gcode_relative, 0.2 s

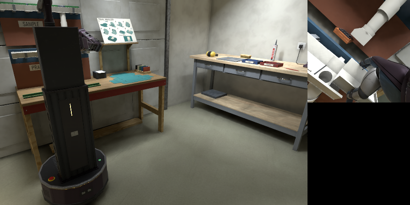R 663 -347 1107, 29 0 -96, 96 -1 29, 69, tips 13 3 105, 20 86 105, 5 83 105, -9 35 47, -18 34 43. Base. Camera -1459 298 1301, 74 -57 -36, -61 -80 1

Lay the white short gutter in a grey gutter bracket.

G91 G1 X0.0 Y-2.9 Z-14.0 A0.0 B0.0 C0.0 S54.3
M100 (thumb) -1.2 0.6 0.7
M100 (index) 1.7 -0.4 0.8
M100 (middle) -0.8 -1.0 0.8
M100 (little) -0.4 0.9 -1.1
